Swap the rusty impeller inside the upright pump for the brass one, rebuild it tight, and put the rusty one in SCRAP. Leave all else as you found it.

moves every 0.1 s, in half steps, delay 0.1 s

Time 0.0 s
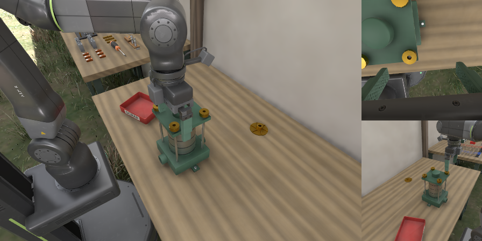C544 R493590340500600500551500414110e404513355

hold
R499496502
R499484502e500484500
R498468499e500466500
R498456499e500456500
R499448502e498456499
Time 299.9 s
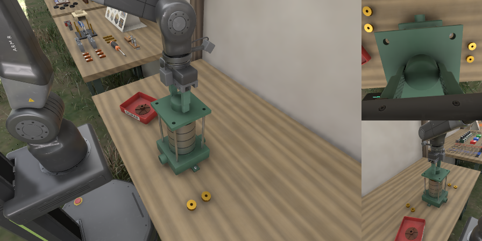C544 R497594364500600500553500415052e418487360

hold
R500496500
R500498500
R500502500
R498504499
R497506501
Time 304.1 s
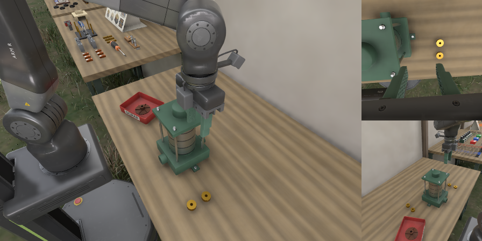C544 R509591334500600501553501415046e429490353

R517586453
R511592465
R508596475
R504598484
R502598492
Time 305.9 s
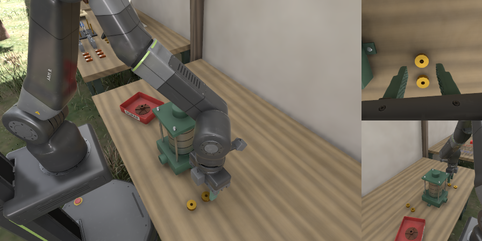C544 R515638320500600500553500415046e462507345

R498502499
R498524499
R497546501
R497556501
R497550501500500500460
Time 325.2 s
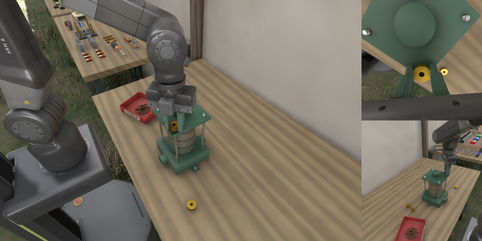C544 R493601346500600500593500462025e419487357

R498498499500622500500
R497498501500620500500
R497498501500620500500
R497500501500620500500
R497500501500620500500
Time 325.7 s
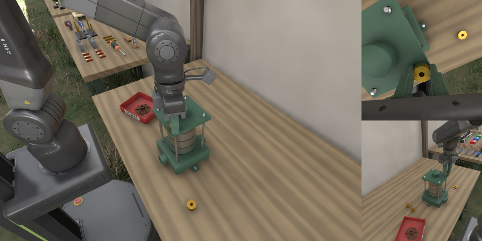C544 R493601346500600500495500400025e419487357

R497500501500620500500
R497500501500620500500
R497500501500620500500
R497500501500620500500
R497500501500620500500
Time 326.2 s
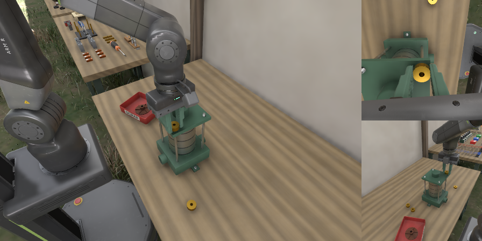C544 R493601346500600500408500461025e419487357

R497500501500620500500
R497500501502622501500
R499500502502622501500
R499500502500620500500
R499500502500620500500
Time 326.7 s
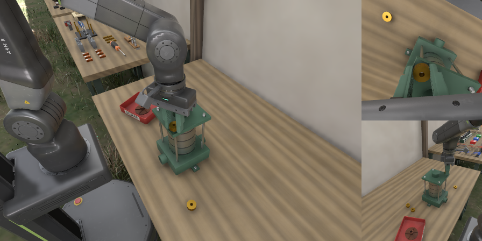C544 R493601346500600500425500566025e419487357

R499500502500612500512
R499500502500570500500
R499498502500526500500
hold
hold
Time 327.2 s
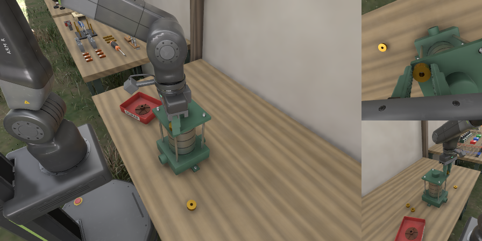C544 R493601346500600500470500595037e419487357

R498500499
hold
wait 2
R499498502500450500500
R499498502500400500500
R498500499500382500500
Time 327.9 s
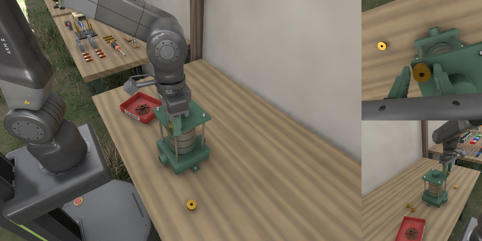C544 R493601346500600500447500585037e419487357

R498500499500380500500
R500500500500380500500
R499498502500380500500
R497498501500380500500
R497500501500380500500
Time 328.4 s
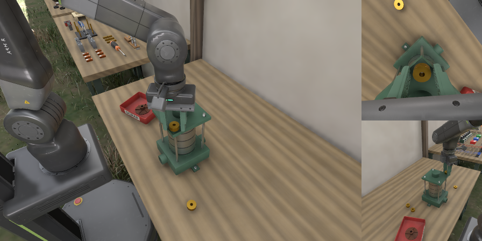C544 R493601346500600500400500501037e419487357

R500500500500380500500
R500500500500380500500
R498498499500380500500
R497498501500380500500
R499500502500380500500
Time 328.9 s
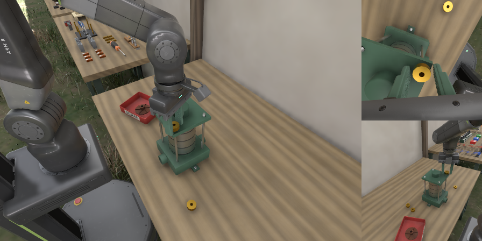C544 R493601346500600500466500406037e419487357

R499500502500380500500
R500500500500380500500
R498498499500380500500
R498498499498380499500
R497498501498380499500
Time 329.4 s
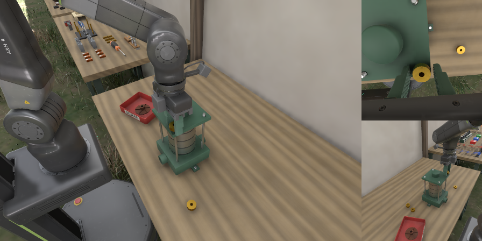C544 R493601346500600500561501421037e419487357

R499500502500380500500
R499500502500380500500
R500500500500380500500
R498498499500378500500
R498500499500380500500
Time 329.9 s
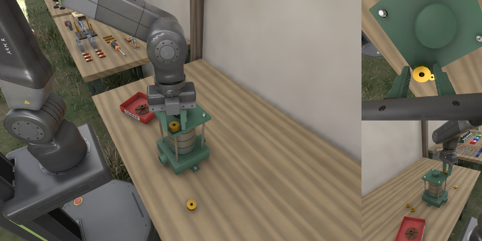C544 R493601346500600500598500521037e419487357

R497500501500380500500
R499500502500380500500
R499498502500388500463
R500498500500430500500
R498498499500474500500
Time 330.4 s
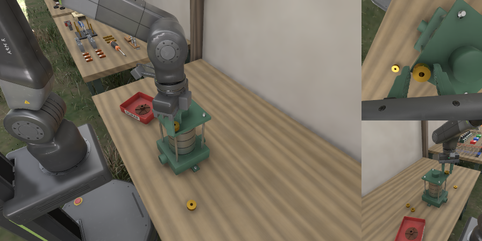C544 R493601346500600500520500598037e419487357

hold
hold
hold
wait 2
R497500501500550500500
R497500501500600500500
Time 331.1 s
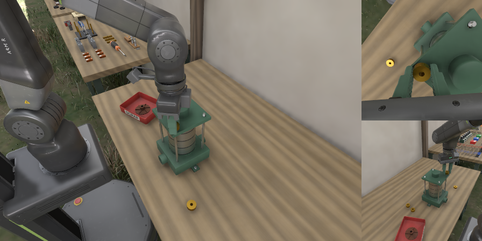C544 R493601346500600500519500598027e419487357

R497500501500618500500
R497500501500620500500
R497500501500620500500
R497500501500620500500
R497500501500620500500
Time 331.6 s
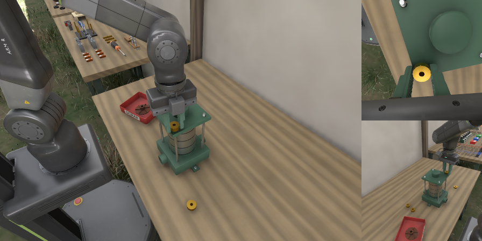C544 R493601346500600500599500517027e419487357

R497500501498620499500
R499500502500620500500
R499500502500620500500
R499500502500620500500
R499500502500622500500
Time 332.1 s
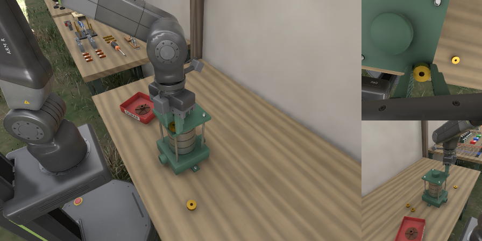C544 R493601346500600500558500419027e419487357

R499500502500622500500
R500500500500620500500
R500500500500620500500
R500500500500620500500
R500500500500620500500
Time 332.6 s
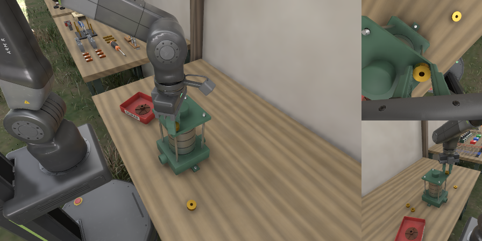C544 R493601346500600500452500412027e419487357

R500500500500620500500
R498500499500620500500
R498500499500620500500
R498500499500620500500
R498500499500620500500
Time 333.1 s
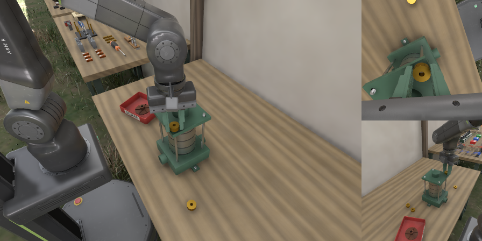C544 R493601346500600500400500505027e419487357

R498500499500622500500
R497500501500622500500
R497500501500620500500
R497500501500612500510
R498500499500570500500
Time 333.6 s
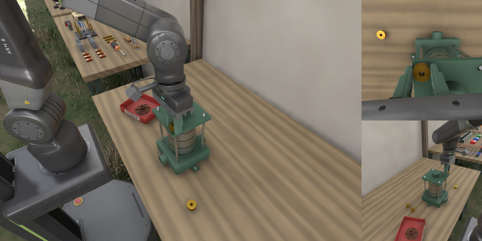C544 R493601346500600500459500591027e419487357

R498500499500526500500
hold
hold
hold
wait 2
R499500502500458500500
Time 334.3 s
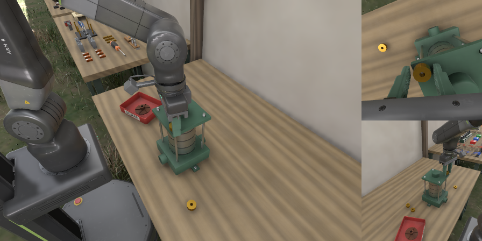C544 R493601346500600500470500595037e419487357

R499498502500416500500
R499498502500400500500
R497498501500400500500
R498500499500400500500
R500500500500400500500
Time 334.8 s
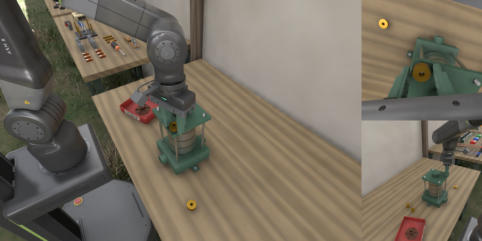C544 R493601346500600500417500556037e419487357

R500500500500400500500
R497498501500400500500
R497498501500400500500
R499498502500400500500
R500500500500400500500
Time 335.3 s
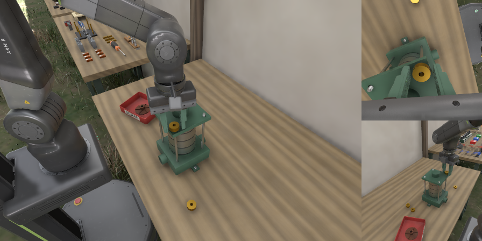C544 R493601346500600500406500466037e419487357

R498500499500406500463
R497500501500440500500
hold
hold
R500498500500500500500
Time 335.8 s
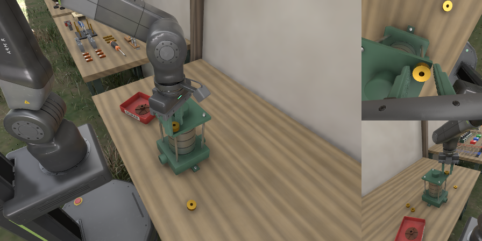C544 R493601346500600500445500417030e419487357

hold
hold
hold
R500498500500542500500
R500498500500584500500
R500498500500600500500
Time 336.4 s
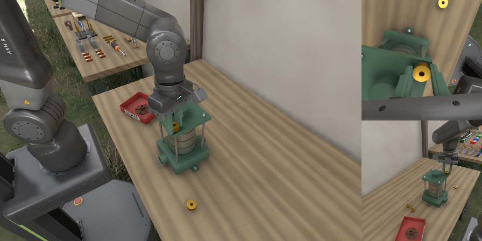C544 R493601346500600500429500430026e419487357

R500498500500600500500
R498498499500600500500
R498498499500600500500
R498498499500600500500
R498498499500600500500
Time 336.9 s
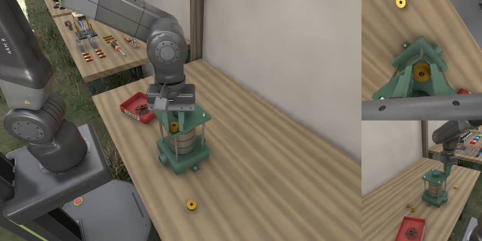C544 R493601347500600500403500525026e419487357

R498498499500600500500
R498498499500600500500
R498498499500602500500
R498498499500594500500
R497498501500558500500
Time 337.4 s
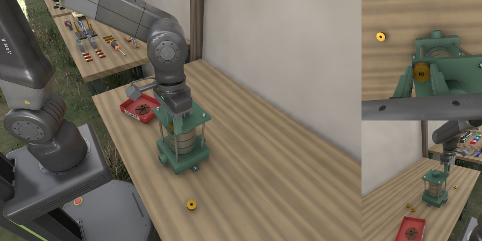C544 R493601346500600500461500592026e419487357

R497498501500522500500
hold
hold
R497498501500500500519
hold
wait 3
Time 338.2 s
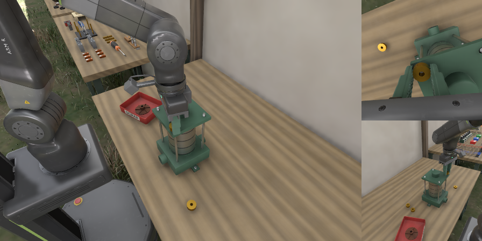C544 R493601346500600500470500595026e419487357

hold
R498496499
R498484499
R498468504500494500500
R499452520500468500500
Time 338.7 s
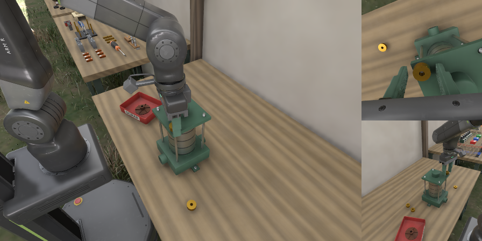C544 R493599346500600500469500595045e417487357

R496448538500440500500
R492462559500426500500
R492480574500422500500
R491492589500414500500
R490498598500406500500
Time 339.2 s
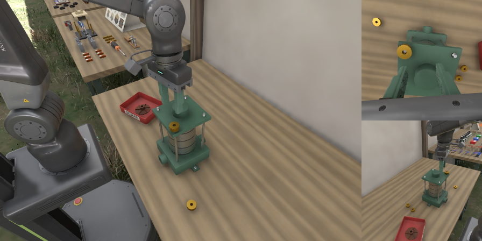C544 R492589361500600500421500561045e411486359

R490502603500402500500
R491504605502400501500
R490514603502400501500
R491528601502400501500
R491546592502400501500
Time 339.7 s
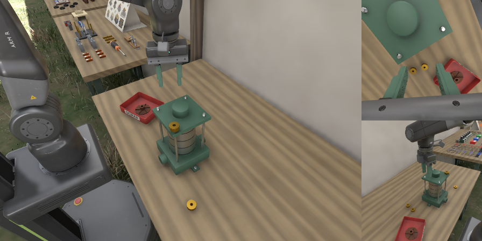C544 R489591388500600499404500474045e414487365

R493562584502398501500
R494578569502398501500
R495588554500400500500
R495596536501400498500
R497600523503398499500
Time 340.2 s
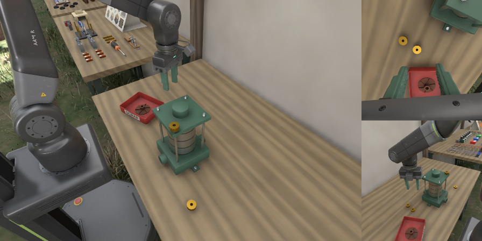C544 R488611407500600499465499406045e426492379

R498600513502400501500
R499596506500406500500
R498578504500424500500
R498556499500444500500
R499528497501470498500
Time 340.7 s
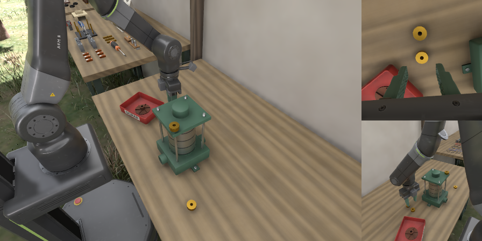C544 R487636410500600499545500411045e440501392

R499508497
hold
R498498499
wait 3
R499498497
hold
hold
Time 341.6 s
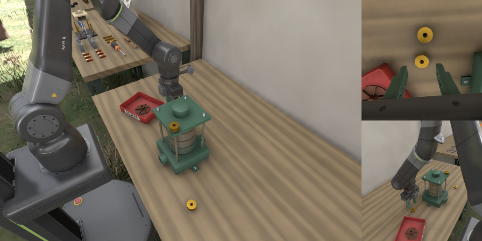C544 R487638410500600500552500415045e441501392

hold
R498524499
R496550498
R496558498
R498550499502500501460
R498530499502500501460
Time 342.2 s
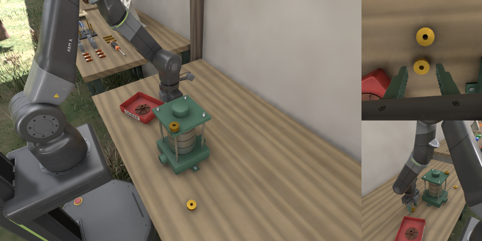C544 R487648410500600500552500415045e448508398

R499510497500500500460
hold
hold
R498498499500500500475
hold
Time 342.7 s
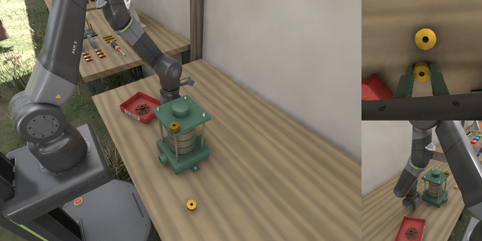C544 R487651410500600500552500415025e448508398

hold
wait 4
R500478500500480500500
R500452500500458500500
R498424499500434500500
R498406499500416500500
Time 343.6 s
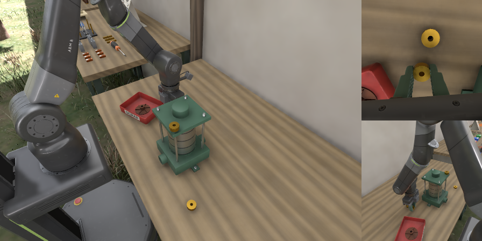C544 R487644410500600500569500428025e445506396

R498396499500408500500
R499396497500406500500
R502396496500404500500
R502394492500402500500
R506396483500402500500
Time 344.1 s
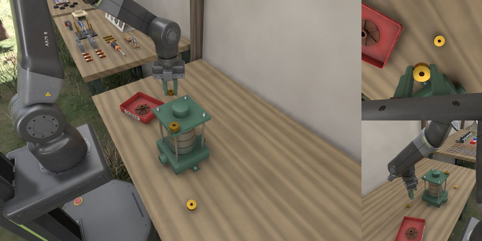C544 R487613409500600500599500516025e426492379

R512400472500404500500
R520410456500404500500
R528424440500404500500
R535450426500406500500
R537476418498410499500
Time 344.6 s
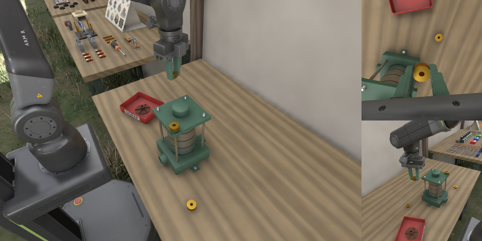C544 R494591396500600501550499587025e418488368

R535500421498416499500
R532516433498424499500
R523532455500436500500
R511538474500450500500
R504524488499472497500
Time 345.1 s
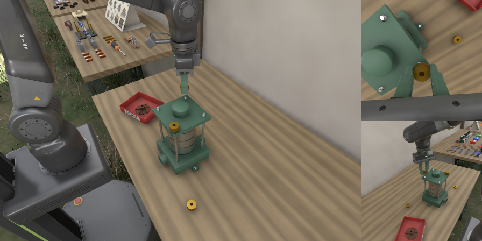C544 R501596381499600500492500600025e423489366

R499508497
hold
hold
R498498499
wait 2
R499500502
R499504502
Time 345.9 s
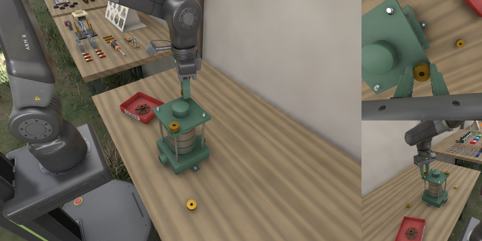C544 R501598381500600500484500599025e424489366

R497506501
R498508499
R498508499
R500506500
hold
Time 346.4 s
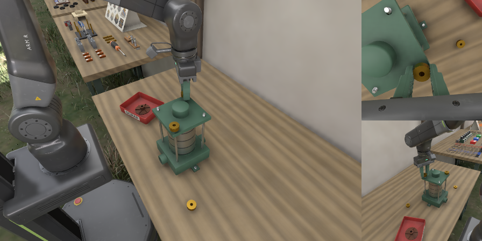C544 R501600381500600500484500599025e426489367

hold
R498502499500550500500
R498502499500598500500
R498502499500618500500
R498502499500622500500
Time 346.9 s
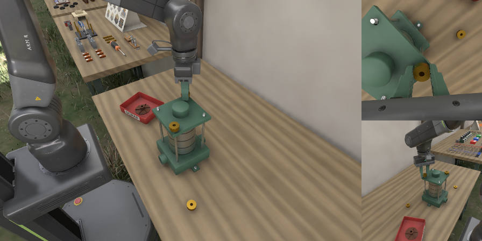C544 R501600381500600500529500596025e426489367

R498502499500622500500
R498502499500622500500
R498502499500622500500
R498502499500622500500
R498502499500622500500
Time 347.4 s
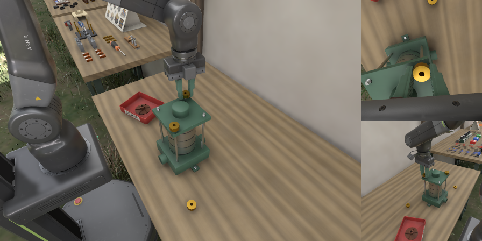C544 R501600381500600500597500526025e426490367

R498502499500622500500
R498502499500622500500
R498502499500620500500
R498502499500620500500
R498502499500622500500
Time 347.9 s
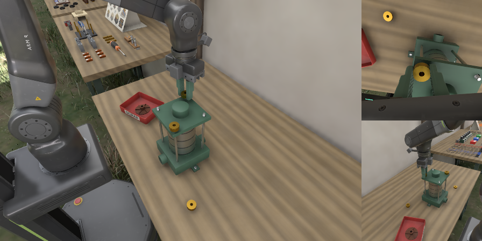C544 R501600381500600500557500418025e426490367

R498502499500622500500
R498502499500622500500
R498502499500622500500
R498502499500622500500
R498502499500622500500
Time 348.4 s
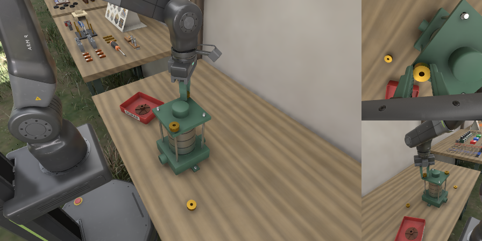C544 R501600381500600500450500413025e426490367

R498502499498622499500
R498502499498622499500
R498502499500622500500
R498502499500622500500
R498502499500622500500
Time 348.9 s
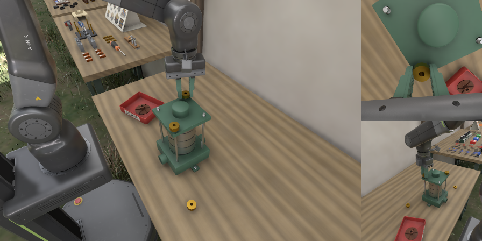C544 R501600381500600500400500507025e426490367

R498502499500622500500
R498502499500614500512
R498502499500572500500
hold
hold
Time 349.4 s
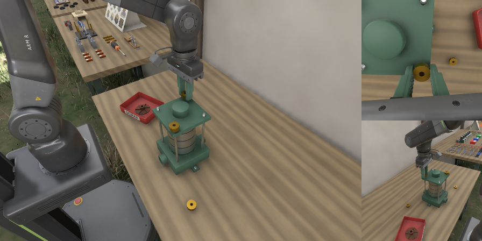C544 R501600381500600500442500581037e426490367

hold
hold
R498498499500452500500
R498498499500402500500
R498498499500382500500
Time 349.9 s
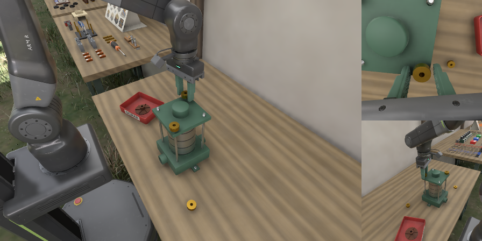C544 R501600381500600500417500556037e426490367

R498498499500380500500
R498498499500380500500
R498500499500380500500
R498500499500380500500
R498498499500380500500
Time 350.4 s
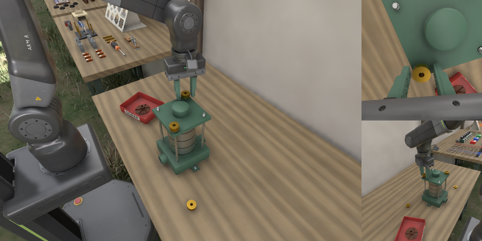C544 R501600381500600500413500450037e426490367

R499498502500380500500
R499498502500380500500
R498500499500378500500
R498498499500378500500
R498498499500380500500
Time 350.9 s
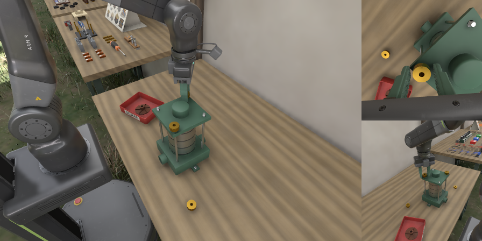C544 R501600381500600500497500400037e426490367

R498498499500380500500
R498500499500380500500
R498498499500380500500
R498498499500380500500
R500498500500380500500
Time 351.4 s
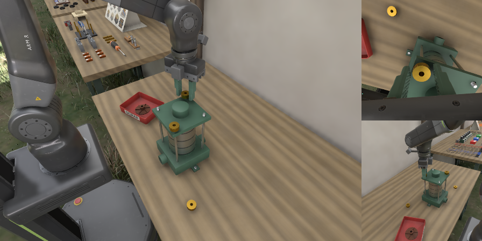C544 R501600381500600500593500464037e426489367

R499500502500380500500
R497500501500380500500
R498498499500380500500
R498498499500380500500
R498498499501380498500
